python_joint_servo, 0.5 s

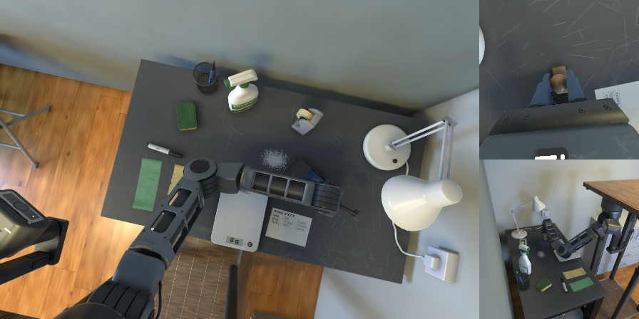R joints 6 47 75 98 130 81 6, 611 -514 55, -5 -43 -90, -99 13 -1, 30. Torso joints 449. Camera 616 -176 1000, 8 1 -100, 21 -98 0
arm.servo_j([0.096, 0.822, 1.314, 1.717, 2.272, 1.407, 0.103])
arm.gripper.move(0.030)
torso.move(0.449)

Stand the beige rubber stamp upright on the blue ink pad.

arm.servo_j([0.056, 0.810, 1.295, 1.822, 2.351, 1.486, -0.097])
arm.gripper.move(0.023)
